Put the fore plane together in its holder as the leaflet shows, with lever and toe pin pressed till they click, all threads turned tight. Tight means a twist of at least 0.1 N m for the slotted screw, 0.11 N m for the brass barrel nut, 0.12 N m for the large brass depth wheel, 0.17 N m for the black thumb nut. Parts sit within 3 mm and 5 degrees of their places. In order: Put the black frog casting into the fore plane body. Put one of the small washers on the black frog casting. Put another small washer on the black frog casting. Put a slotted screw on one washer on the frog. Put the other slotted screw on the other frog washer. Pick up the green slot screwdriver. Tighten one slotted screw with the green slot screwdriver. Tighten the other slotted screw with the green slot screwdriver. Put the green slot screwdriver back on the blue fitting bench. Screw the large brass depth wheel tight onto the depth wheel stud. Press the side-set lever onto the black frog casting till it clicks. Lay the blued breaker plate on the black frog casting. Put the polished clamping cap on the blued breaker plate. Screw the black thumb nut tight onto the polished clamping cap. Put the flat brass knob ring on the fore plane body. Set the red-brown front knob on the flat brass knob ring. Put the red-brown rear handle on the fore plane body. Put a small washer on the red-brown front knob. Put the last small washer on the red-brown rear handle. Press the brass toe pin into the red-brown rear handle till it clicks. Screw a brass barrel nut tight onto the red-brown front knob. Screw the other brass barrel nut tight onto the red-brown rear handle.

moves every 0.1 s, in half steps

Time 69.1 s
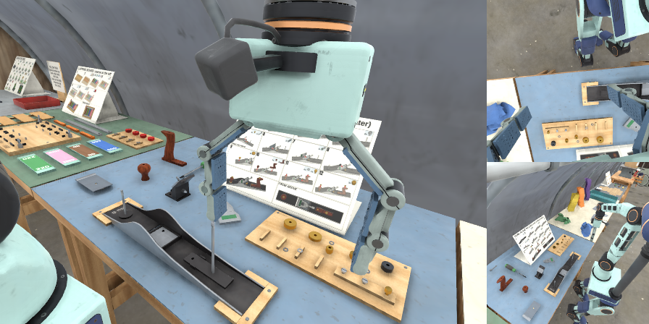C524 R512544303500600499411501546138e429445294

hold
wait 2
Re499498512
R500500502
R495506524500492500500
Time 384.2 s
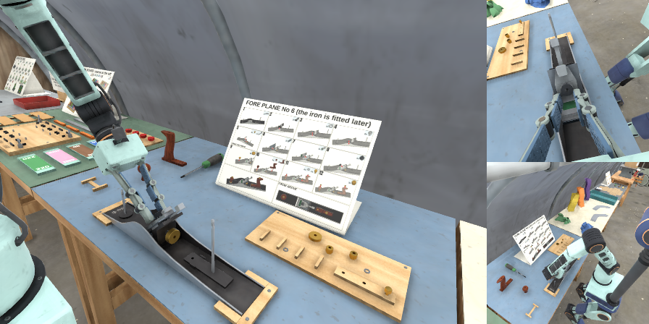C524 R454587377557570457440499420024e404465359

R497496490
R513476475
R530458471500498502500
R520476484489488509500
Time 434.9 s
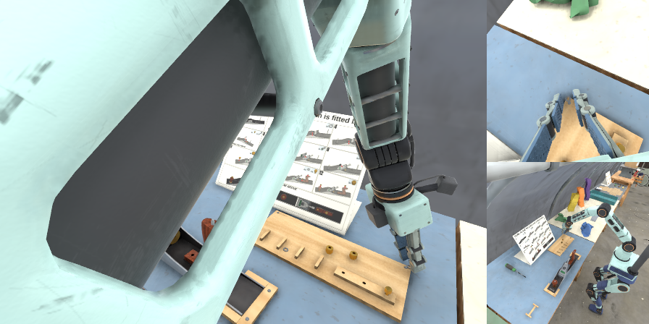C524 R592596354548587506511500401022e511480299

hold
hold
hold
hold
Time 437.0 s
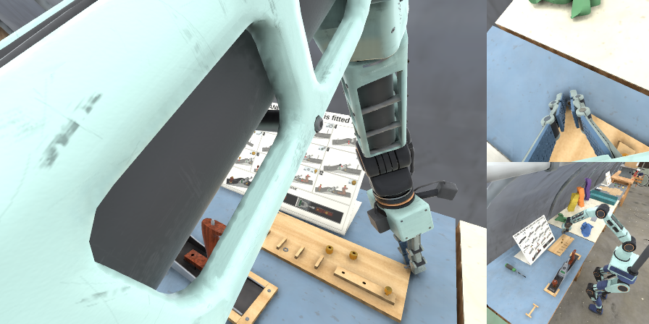C524 R594598355550586506511500401011e512483300

R500476502
R502480500
R502488500
hold
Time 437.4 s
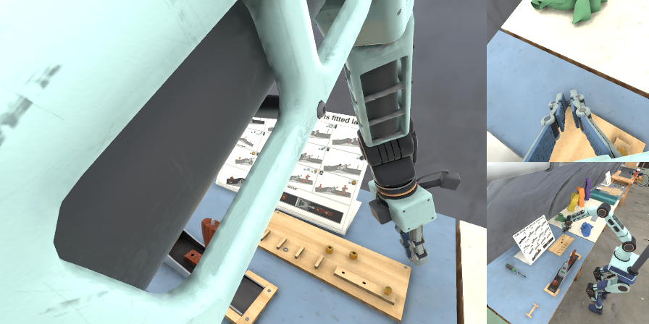C524 R594594355550587506511500401011e512481299

hold
R473484507
R444466513500498500500
R423452517
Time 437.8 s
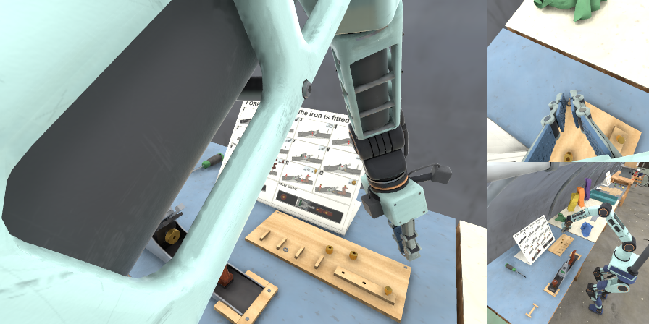C524 R590591356550587506511500401011e508477298

R415450520500498500500
R409450523500498498500
R407454521498496498500
R403460521498496500500
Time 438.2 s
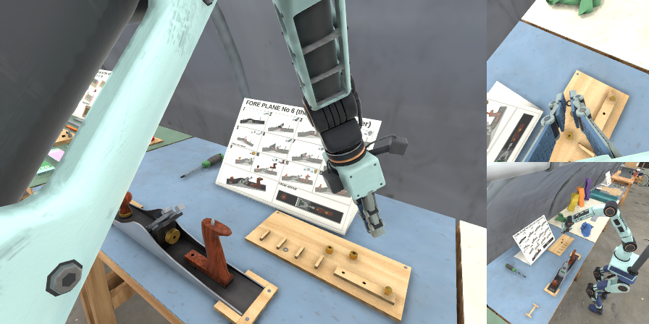C524 R571581361551586508513501401011e495468295

R401464520500496500500
R399472520500494500500
R397478520500494498500
R399482520500494498500
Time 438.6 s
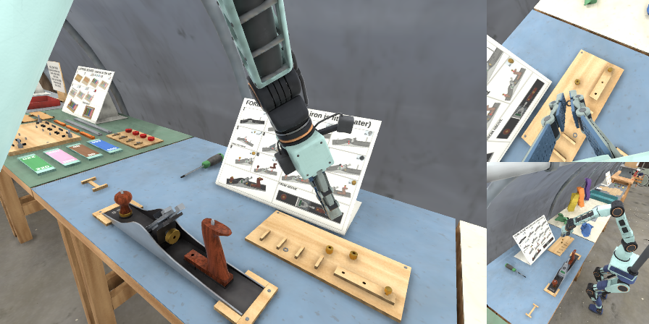C524 R549573365551585510517501402011e483463291

R395484520500494498500
R399484518498494498500
R395486518498494498500e453494492
R397486518500494498500e454496495
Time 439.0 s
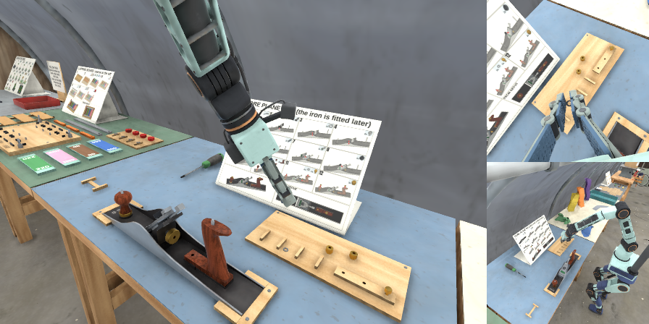C524 R523569370553584513523501403011e473461289

R397486520500494498500e460498495
R397488520500494498500e464502500
R395492520500494498500e463506504
R397496522500494498500e461510507
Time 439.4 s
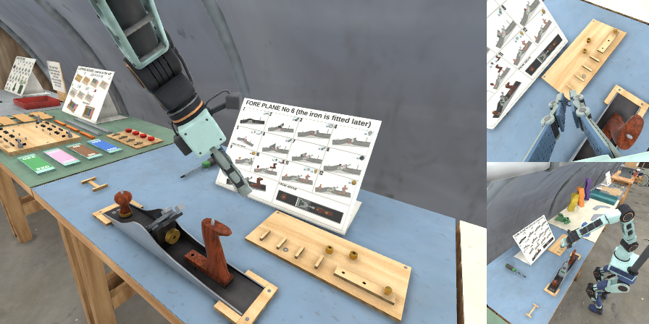C524 R500566374554583516527501404011e465461288

R397502522500494498500
R401510522500494498500
R396512524500494498500
R396516524500496498500
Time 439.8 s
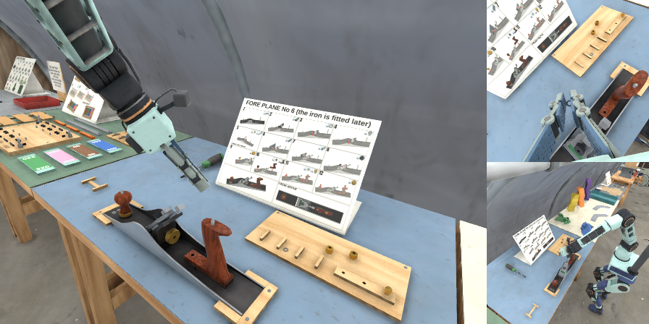C524 R480567378554582519531501405011e456465291

R396518526500496498500
R400520524500494498500
R398520524500494498500
R398520526500494498500
